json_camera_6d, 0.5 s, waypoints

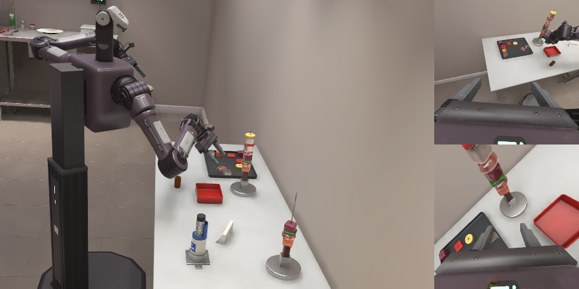R 10 61 2080, 61 76 20, -47 56 -69, 59. L -402 -347 2349, 66 74 13, -21 34 -92, 110. Base. Camera 950, 10 -93 -37
{"right": {"position": [0.010, 0.061, 2.080], "rotation": [0.638, -0.324, -0.698, -0.468, 0.557, -0.686], "gripper": 0.059}, "left": {"position": [-0.402, -0.347, 2.349], "rotation": [0.723, -0.576, -0.382, -0.209, 0.344, -0.915], "gripper": 0.110}, "base": [0.000, 0.000, 0.000]}

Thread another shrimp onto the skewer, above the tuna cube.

{"right": {"position": [0.004, 0.041, 2.230], "rotation": [0.742, -0.508, -0.438, -0.290, 0.347, -0.892], "gripper": 0.059}, "left": {"position": [-0.402, -0.348, 2.350], "rotation": [0.723, -0.576, -0.382, -0.210, 0.344, -0.915], "gripper": 0.110}, "base": [0.000, 0.000, 0.000]}
